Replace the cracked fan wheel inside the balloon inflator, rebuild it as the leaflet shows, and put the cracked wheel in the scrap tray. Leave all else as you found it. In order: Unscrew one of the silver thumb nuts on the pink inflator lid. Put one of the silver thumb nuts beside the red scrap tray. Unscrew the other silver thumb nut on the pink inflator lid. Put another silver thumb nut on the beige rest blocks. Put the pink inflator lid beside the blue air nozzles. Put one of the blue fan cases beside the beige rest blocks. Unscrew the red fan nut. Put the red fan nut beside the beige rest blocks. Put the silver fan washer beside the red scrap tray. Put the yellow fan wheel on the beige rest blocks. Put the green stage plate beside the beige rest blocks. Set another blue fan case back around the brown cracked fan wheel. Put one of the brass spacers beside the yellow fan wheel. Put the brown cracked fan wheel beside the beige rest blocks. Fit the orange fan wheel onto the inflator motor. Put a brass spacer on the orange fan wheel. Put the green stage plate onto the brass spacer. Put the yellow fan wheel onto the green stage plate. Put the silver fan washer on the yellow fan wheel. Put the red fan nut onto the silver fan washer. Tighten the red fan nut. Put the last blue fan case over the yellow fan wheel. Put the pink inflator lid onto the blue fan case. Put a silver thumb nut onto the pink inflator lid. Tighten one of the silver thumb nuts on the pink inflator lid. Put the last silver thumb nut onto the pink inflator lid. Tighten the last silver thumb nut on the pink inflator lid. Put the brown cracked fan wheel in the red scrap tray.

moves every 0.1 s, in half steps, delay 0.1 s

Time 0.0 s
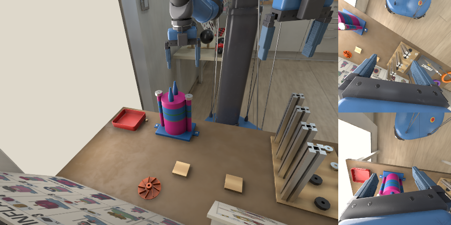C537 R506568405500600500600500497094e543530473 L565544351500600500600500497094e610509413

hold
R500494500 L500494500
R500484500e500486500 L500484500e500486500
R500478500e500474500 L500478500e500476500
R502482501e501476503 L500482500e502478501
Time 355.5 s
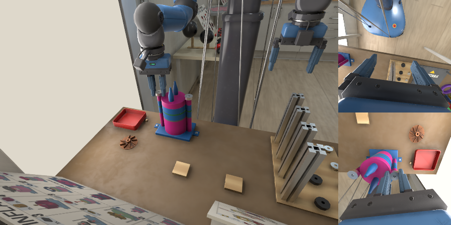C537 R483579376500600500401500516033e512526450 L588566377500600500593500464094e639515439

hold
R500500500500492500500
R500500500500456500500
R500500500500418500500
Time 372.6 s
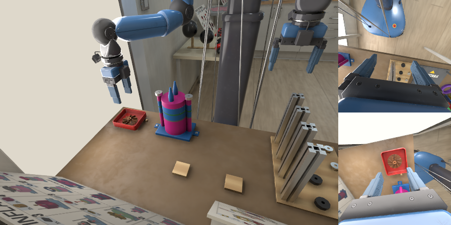C537 R447583388500600500536500593065e507526441 L588566377500600500593500464094e639515439

R500452500
R500472500
R500486500
hold
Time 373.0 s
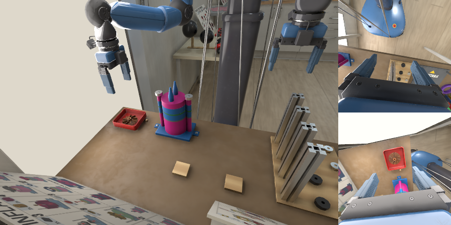C537 R447574388500600500536500593094e507526440 L588566377500600500593500464094e639515439

hold
hold
hold
hold
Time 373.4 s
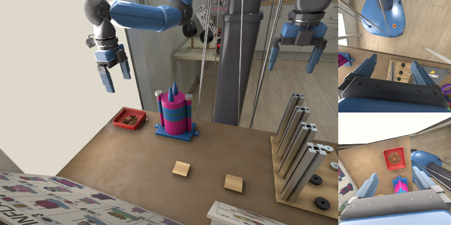C537 R447573388500600500536500593094e506526440 L588566377500600500593500464094e639515439

hold
hold
hold
hold
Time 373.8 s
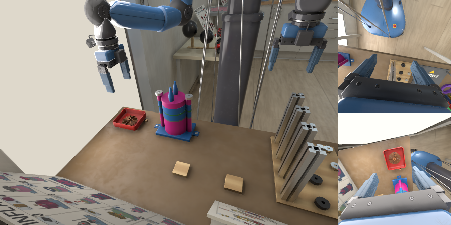C537 R447573388500600500536500593094e506526440 L588566377500600500593500464094e639515439

done
